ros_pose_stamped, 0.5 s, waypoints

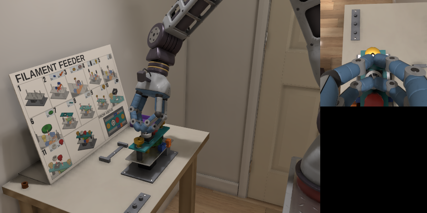R 762 109 132, 0 52 -85, 100 -1 0, 0, tips 18 -6 146, 18 7 147, -18 6 143, -18 -6 144. Base. Camera 396 762 495, 41 -83 -37, -90 -44 -1
pose: {position: {x: 0.7621, y: 0.1088, z: 0.1318}, orientation: {x: -0.682, y: -0.679, z: -0.192, w: 0.190}}
gripper: {position: 0.0000}
thumb: {thumb_x: 0.0182, thumb_y: -0.0060, thumb_z: 0.1462}
index: {index_x: 0.0184, index_y: 0.0067, index_z: 0.1465}
middle: {middle_x: -0.0184, middle_y: 0.0060, middle_z: 0.1432}
ring: {ring_x: -0.0184, ring_y: -0.0063, ring_z: 0.1439}
base: {forward: 0.0000, left: 0.0000, turn_left: 0.000}

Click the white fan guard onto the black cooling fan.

pose: {position: {x: 0.7612, y: 0.1042, z: 0.1380}, orientation: {x: -0.691, y: -0.689, z: -0.150, w: 0.156}}
gripper: {position: 0.0418}
thumb: {thumb_x: 0.0182, thumb_y: -0.0292, thumb_z: 0.1464}
index: {index_x: 0.0184, index_y: 0.0293, index_z: 0.1465}
middle: {middle_x: -0.0184, middle_y: 0.0317, middle_z: 0.1464}
ring: {ring_x: -0.0184, ring_y: -0.0315, ring_z: 0.1468}
